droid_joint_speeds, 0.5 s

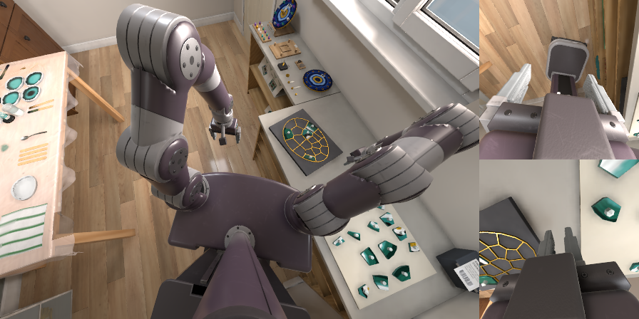R joints 47 42 30 85 1 24 12, 341 -482 838, 0 1 -100, -86 -51 -1, 21. L joints -13 10 24 125 0 20 13, 326 126 964, 0 0 -100, 0 -100 0, 94. Torso joints 738. Base. Camera -3 8 1588, 36 6 -93, 17 -99 0

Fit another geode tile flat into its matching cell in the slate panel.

[0.43, 0.09, 0.03, -0.05, 0.02, -0.08, -0.35, 0.78, 0.00, 0.00, 0.00, 0.00, 0.00, 0.00, -0.01, 0.00, 0.000, 0.000, 0.000, 0.000]
